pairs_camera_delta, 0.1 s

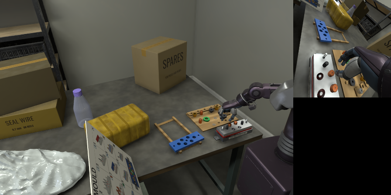R 401 108 1050, 0 86 50, -92 -19 33, 22, tips 12 22 104, 21 57 105, 5 55 105, -9 35 48, -19 35 44. Base. Camera 741, -7 -85 -52

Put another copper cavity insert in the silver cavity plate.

position x=-46 y=-7 z=+27 rotation rx=+0.5 ry=-6.0 rz=-5.6 grip=+1 thumb thumb_x=+1 thumb_y=+0 thumb_z=+0 index index_x=+0 index_y=+0 index_z=+0 middle middle_x=+0 middle_y=+3 middle_z=+0 ring ring_x=+0 ring_y=-1 ring_z=+3 little little_x=+1 little_y=-2 little_z=+5 | base forward=+0 left=+0 turn_left=+0.0
